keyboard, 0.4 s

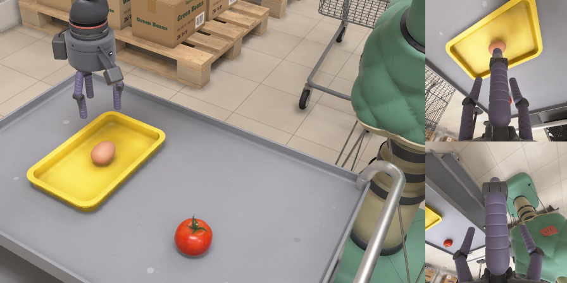R 120 413 1180, 0 100 0, 49 0 87, 102. L -183 538 760, 0 100 0, 49 0 87, 62. Camera 1340, 4 63 78, 100 -6 0

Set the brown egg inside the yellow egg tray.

esc
